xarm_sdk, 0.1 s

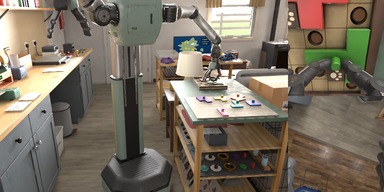R 430 -505 1295, 0 0 -100, 0 100 0, 126, tips 0 -75 145, 23 74 147, 0 74 147, -23 74 147. L 76 695 839, 1 0 -100, 54 84 0, 13, tips 0 16 145, 23 -78 145, 0 -15 147, -23 -78 145. Base. Camera 1422 -739 1365, -82 47 -33, 50 86 -2
right.set_servo_cartesian([429.9, -504.5, 1294.9, 180.0, -0.1, -180.0])
right.set_gripper_position(850)
right.move_thumb(0.0, -75.3, 145.1)
right.move_index(23.0, 73.6, 146.7)
right.move_middle(0.0, 73.6, 146.7)
right.move_ring(-23.0, 73.6, 146.7)
left.set_servo_cartesian([75.8, 694.7, 838.9, 179.8, 0.6, 147.5])
left.set_gripper_position(87)
left.move_thumb(0.0, 15.8, 145.1)
left.move_index(23.0, -77.7, 145.3)
left.move_middle(0.0, -14.8, 146.8)
left.move_ring(-23.0, -77.7, 145.1)
base.move(0.0, 0.0, 0.0)

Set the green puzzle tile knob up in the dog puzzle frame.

right.set_servo_cartesian([429.9, -504.4, 1295.0, 180.0, -0.1, -180.0])
left.set_servo_cartesian([76.7, 695.3, 835.0, 179.7, 0.6, 147.6])
left.set_gripper_position(62)
left.move_thumb(0.0, 13.9, 144.5)
left.move_index(23.0, -77.6, 145.4)
left.move_middle(0.0, -12.3, 146.0)
left.move_ring(-23.0, -78.1, 144.6)
base.move(0.2, 0.0, 0.0)
